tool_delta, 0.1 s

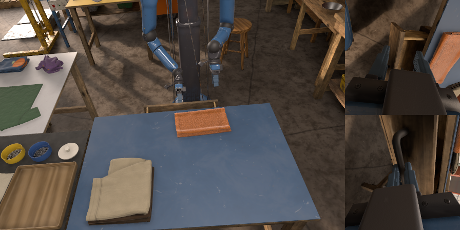R -46 1166 1251, 2 49 -87, 2 -87 -49, 12. L 183 1016 1257, 2 92 -40, 4 -40 -92, 50. Base. Camera 1911, -6 71 70, 100 8 0

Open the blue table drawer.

R500496497501501501488 L500499499500500500500 B494500500
